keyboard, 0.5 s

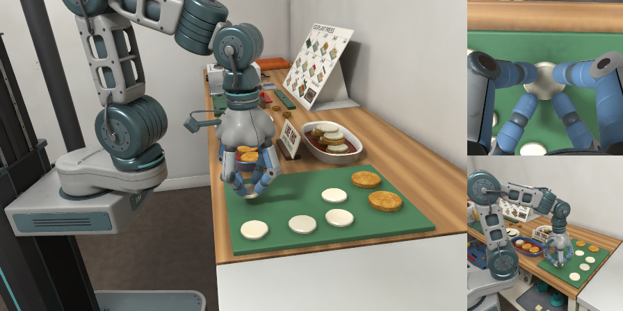R 4 333 588, 0 100 0, 62 0 78, 29, tips 0 -24 156, 24 0 155, 0 23 155, -24 0 155. Base. Camera 390, -3 42 91, 100 8 0

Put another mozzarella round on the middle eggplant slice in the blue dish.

> d2 r22 w102 x15
